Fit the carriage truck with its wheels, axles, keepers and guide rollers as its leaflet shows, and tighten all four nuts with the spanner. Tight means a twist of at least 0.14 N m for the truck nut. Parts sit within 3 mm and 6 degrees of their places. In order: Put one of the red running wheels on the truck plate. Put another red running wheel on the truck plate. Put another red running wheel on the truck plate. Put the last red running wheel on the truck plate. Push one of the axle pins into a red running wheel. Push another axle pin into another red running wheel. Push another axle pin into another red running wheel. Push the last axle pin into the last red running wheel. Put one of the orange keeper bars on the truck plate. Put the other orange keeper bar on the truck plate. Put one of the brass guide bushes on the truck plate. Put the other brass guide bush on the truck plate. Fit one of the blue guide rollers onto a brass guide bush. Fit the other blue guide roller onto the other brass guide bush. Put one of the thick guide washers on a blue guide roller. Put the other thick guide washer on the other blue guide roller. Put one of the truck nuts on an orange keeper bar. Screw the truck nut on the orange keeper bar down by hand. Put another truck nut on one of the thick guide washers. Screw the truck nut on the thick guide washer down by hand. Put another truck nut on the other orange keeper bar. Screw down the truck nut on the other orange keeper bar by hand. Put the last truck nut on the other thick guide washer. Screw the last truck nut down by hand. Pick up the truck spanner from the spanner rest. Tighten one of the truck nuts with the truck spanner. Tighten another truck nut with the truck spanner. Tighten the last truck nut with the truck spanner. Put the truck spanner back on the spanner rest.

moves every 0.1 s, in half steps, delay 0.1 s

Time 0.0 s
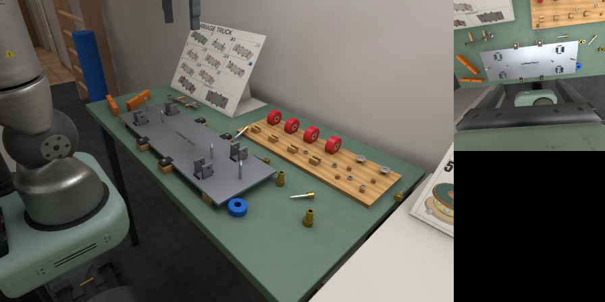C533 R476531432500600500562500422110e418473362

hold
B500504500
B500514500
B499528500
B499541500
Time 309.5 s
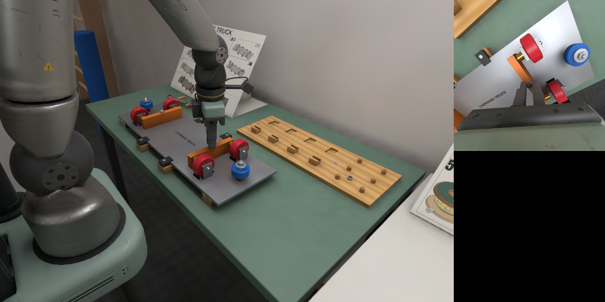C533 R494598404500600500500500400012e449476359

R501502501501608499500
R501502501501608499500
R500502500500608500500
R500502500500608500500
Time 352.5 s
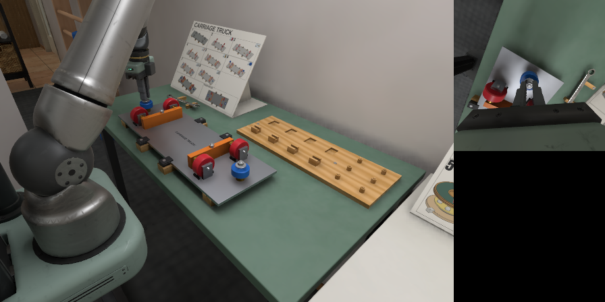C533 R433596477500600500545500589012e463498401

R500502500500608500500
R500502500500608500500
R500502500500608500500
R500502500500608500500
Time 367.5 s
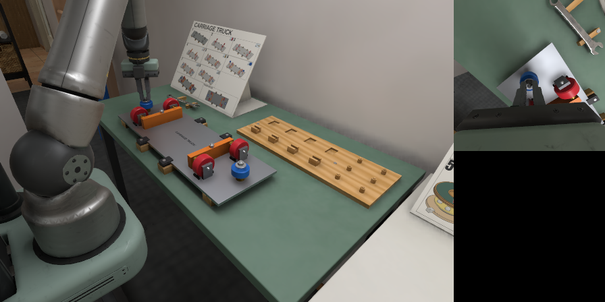C533 R433597477500600500599500489012e452494400

R500500500500604500500
R500500500500606500500
R500500500500606500500
R500502500500606500500
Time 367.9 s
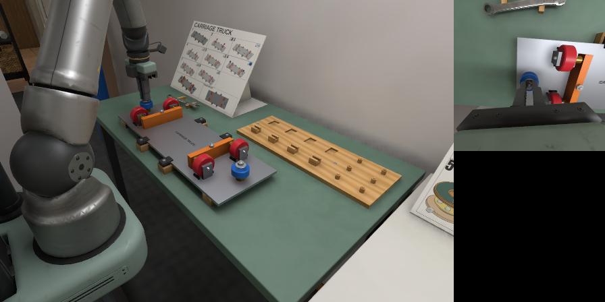C533 R433597477500600500560500420012e445492400

R500502500500606500500
R500502500500606500500
R500502500500606500500
R500502500500606500500e479498502
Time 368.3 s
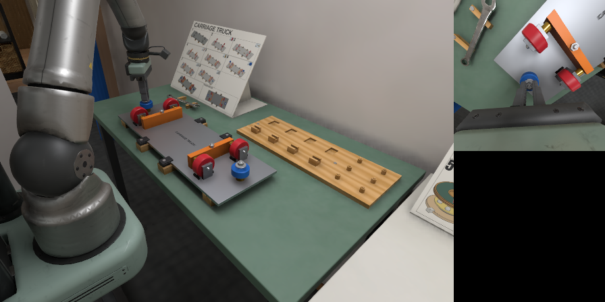C533 R433597477500600500482500402012e439491400

R500502500500602500500
R500500500500584500500
R500500500500562500500
R500500500500544500500
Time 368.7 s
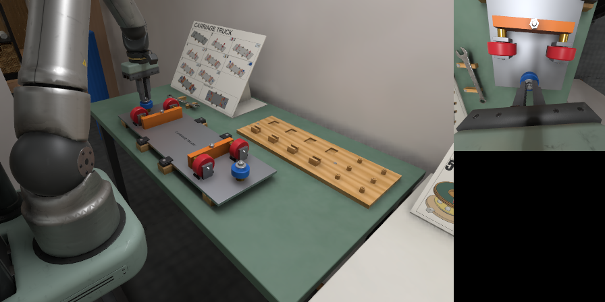C533 R433597477500600500427500432012e434491400

R500500500500530500500
R500500500500514500500
R500500500500504500500
hold
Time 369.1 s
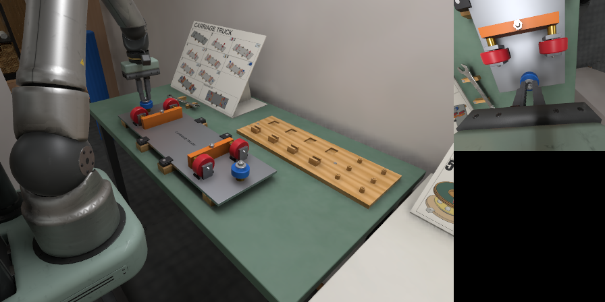C533 R433597477500600500418500443012e433491400

hold
R500500500500500500510
hold
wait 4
R500488500
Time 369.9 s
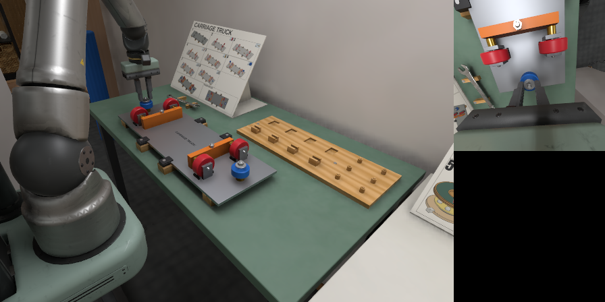C533 R433597477500600500418500443022e433491400

R500474500
R503472503500498500500
R507476507500492500500
R509486508500480500500
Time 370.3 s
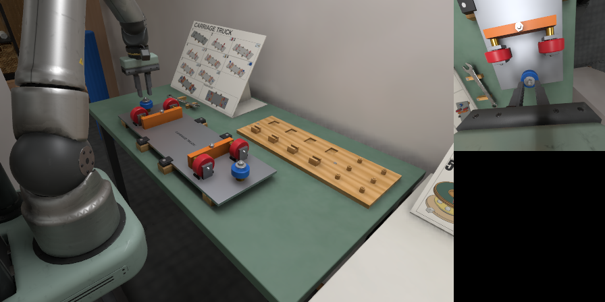C533 R434592477500600500419500442022e434489398

R507494507500468500500
R509500508499464499500
R509502508500462500504
R509502508500462500500
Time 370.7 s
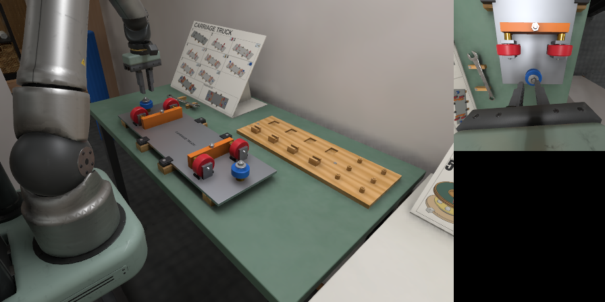C533 R436591479500600500435500424022e436490399

R511500511500464500500
R511502514500464500500
R514506514500462500500
R516506515500462500500
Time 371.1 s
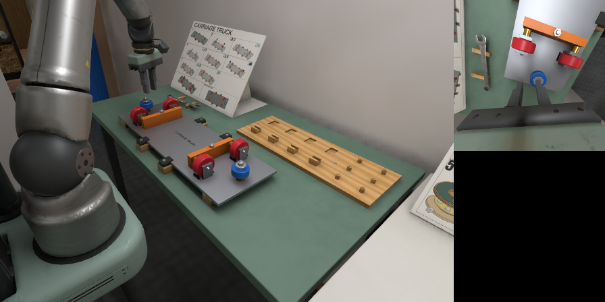C533 R438592482500600500460500409026e439492401

R517504517500464500500
R516504515500464500500
R514504514500464500500
R511504511500464500500
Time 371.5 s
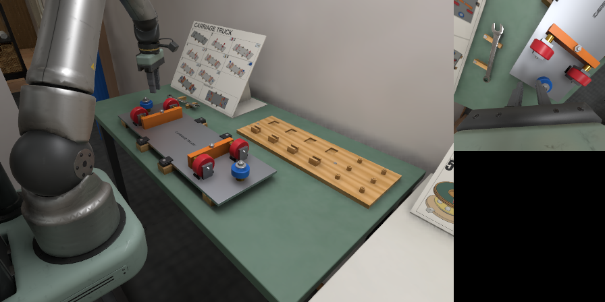C533 R442593485500600500487500401026e442494404

R510504510500462500500
R509502508500462500500
R507502507500464500500
R507504507500464500500
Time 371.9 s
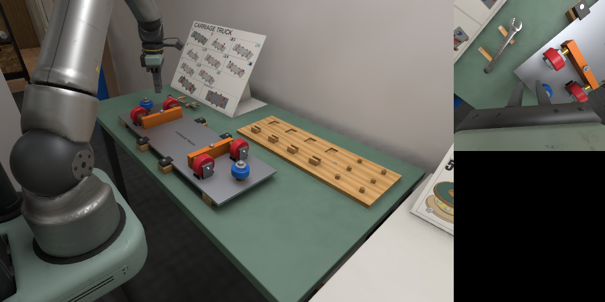C533 R444593487500600500516500401026e445496405

R509504508500462500500
R509504508500462500500
R509502508500464500500e520510505
R507502510500464500500
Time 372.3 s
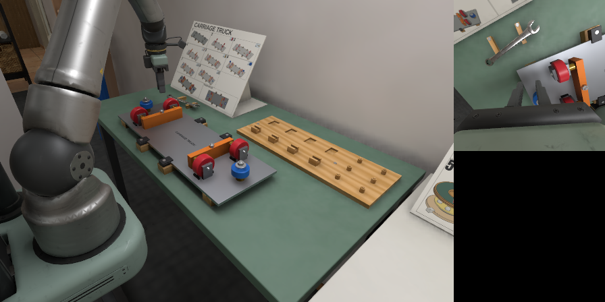C533 R446594489500600500544500410026e449498407

R510504510500464500500
R509504508500464500500
R510502510500464500500
R510504510500462500500
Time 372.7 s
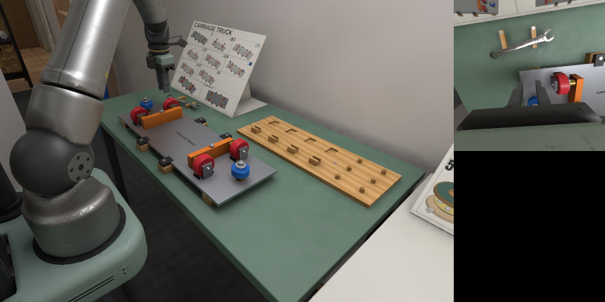C533 R448595491500600500568500426026e452500408

R510504510500462500500
R510502510500464500500
R510504510500464500500
R510506510500462500500
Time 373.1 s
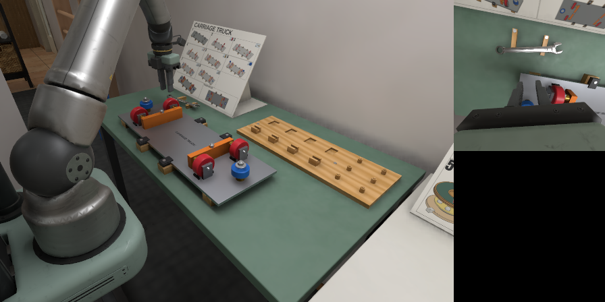C533 R450595493500600500586500449026e455503410

R511504511500462500500
R510502513500464500500
R511504511500464500500
R510504510500464500500
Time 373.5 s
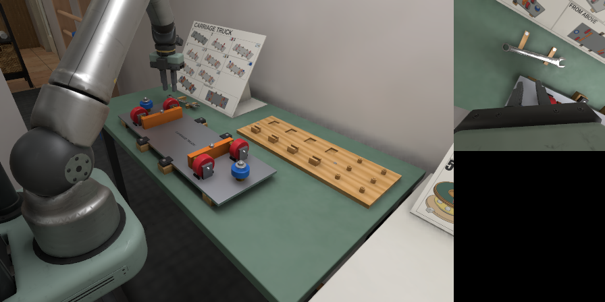C533 R452596496500600500597500476026e458506412

R510504510500464500500
R511504511500462500500
R511504511500462500500
R510504510500464500500
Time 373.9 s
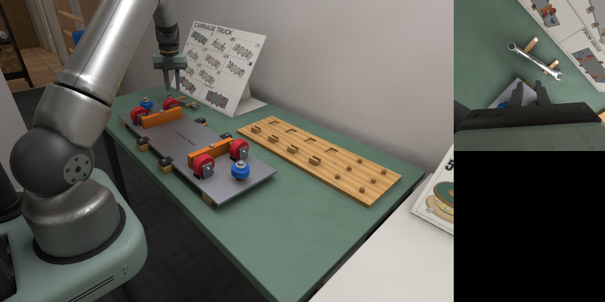C533 R455597498500600500600500505026e461509413

R510504510500464500500
R510504510500462500500
R511504511500462500500
R511504511501464499500
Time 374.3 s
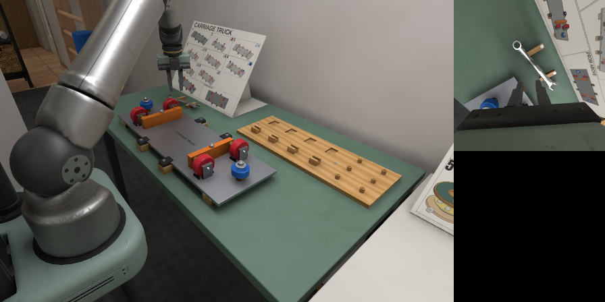C533 R457598501500600499594500534026e464512415

R511504511501464499500e517518505
R509506511500464500500
R509508508500464500500
R507506507500462500500
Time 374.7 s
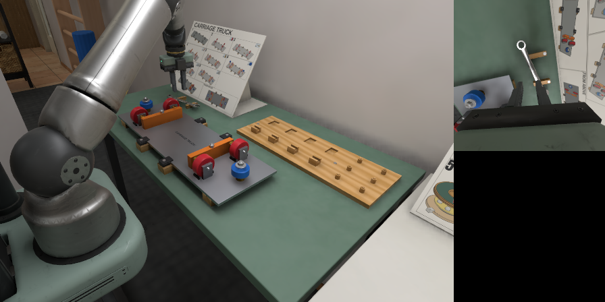C533 R459599503500600500581500558026e467516416

R507508507500464500500
R509514508500470500500
R509518508500478500500
R507526507500488500500
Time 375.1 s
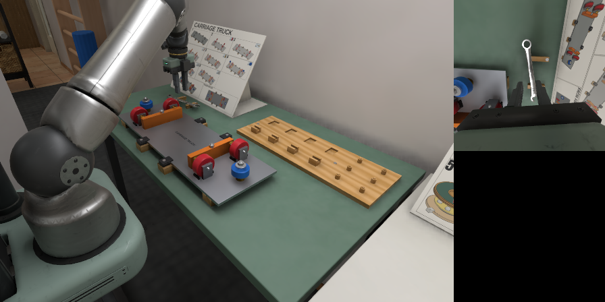C533 R461602505500600500564500577026e469520418

R503530503
R501520501
hold
hold
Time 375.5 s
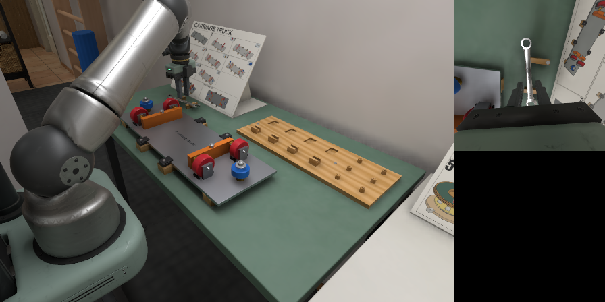C533 R462606505500600500561500579026e469522419

hold
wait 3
R499512499
R497524500
R499530499500502500500
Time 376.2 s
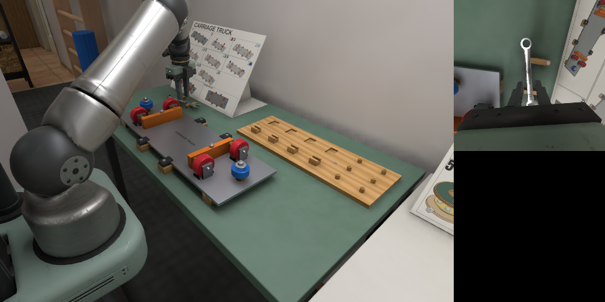C533 R462609505500600500561500579026e470523420

R500526500
R500516500
hold
hold
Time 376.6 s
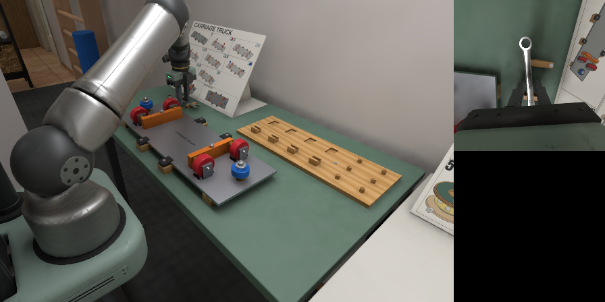C533 R461613505500600500562500579026e470524420

R500498500500500500481
hold
hold
hold
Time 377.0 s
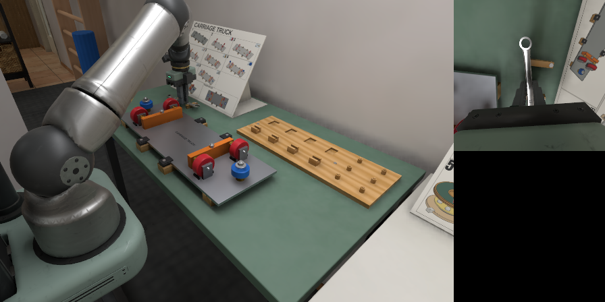C533 R461612505500600500562500579013e470524420

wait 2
R500490500
R500478500
R500468500
R501462499
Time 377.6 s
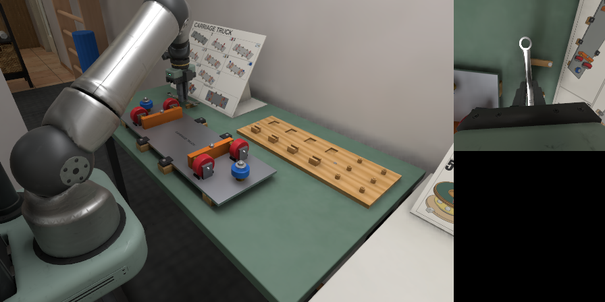C533 R461608505500600500562500579013e469522419

R503450491
R505440480500502500500
R508444469500504500500
R509452459499506501500
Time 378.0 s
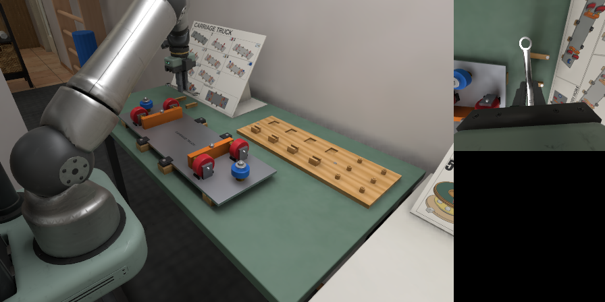C533 R463596501500600500563499578013e469514414

R511468446499506501500
R516484435500506500500
R520496422500512500500e518450436
R522498409499516501500
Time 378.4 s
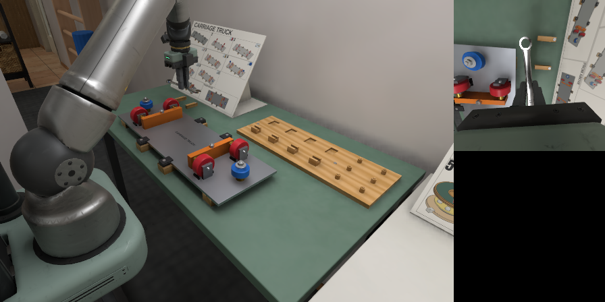C533 R466592487500600500568500573013e472503401

R523498402499516501500
R523500399500516500500
R524500401500514500500
R523500402497514500500
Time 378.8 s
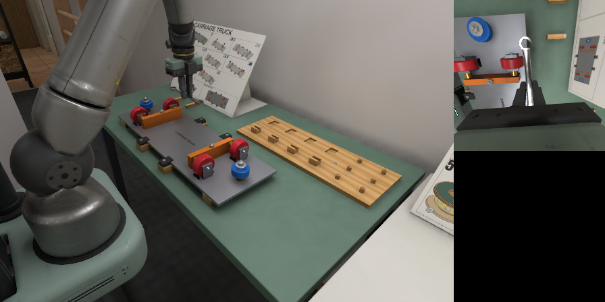C533 R472592465500600501576499565013e471491384

R523502402497514500500
R524502401500514500500
R524502401500514500500
R523504402499514501500
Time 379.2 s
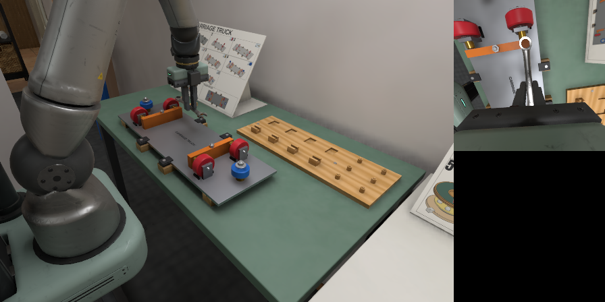C533 R477593442500600501583500556013e465482369

R522504409499514501500
R519506418499512499500
R514514440499508499500
R508520466499506501500
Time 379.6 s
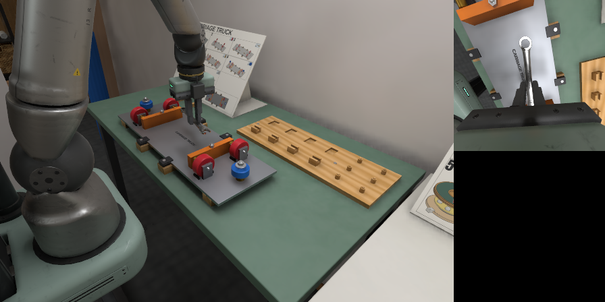C533 R481595425500600500588500548013e457478360

R504524484
R501524493500500500500
R500514497
R500504500
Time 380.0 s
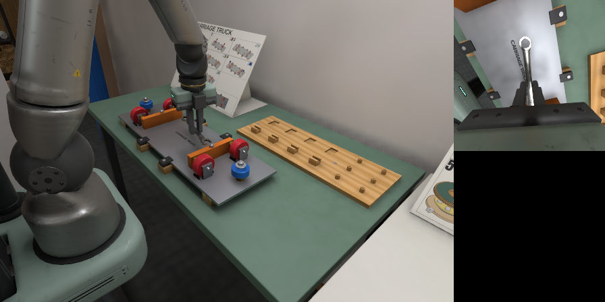C533 R482599423500600500588500547013e460479360

hold
hold
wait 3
R504500496
R508500491
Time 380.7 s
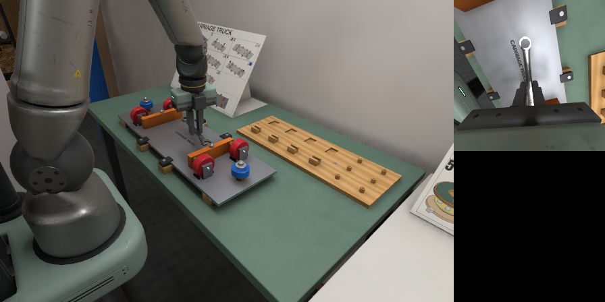C533 R482599422500600500588500547013e460479360

R510498490
R508498491
hold
R501500499
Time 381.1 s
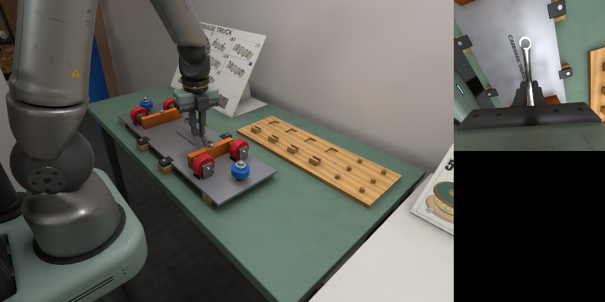C533 R484599421500600500588500547013e460478359

hold
hold
R506500494
R510500490
R508500494500504500500
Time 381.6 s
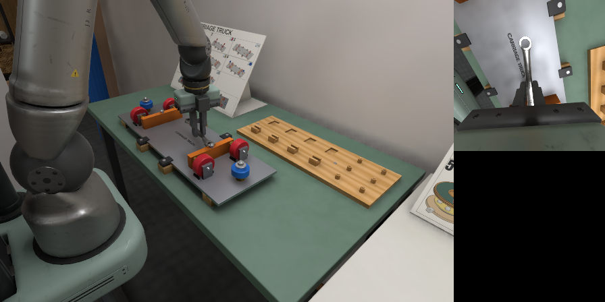C533 R485599419500600500588500547013e460478359

R510500501500512500500
R514500506500524500500
R520500508500534500500
R521500507500538500500
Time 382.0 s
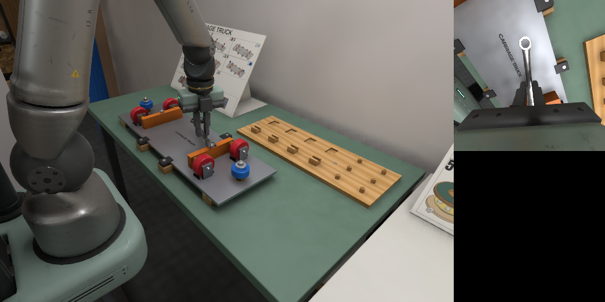C533 R488599420500600500595500531013e461479360

R523500505500538500500
R524500504499538499500
R523500503499538499500
R520500500500530500500
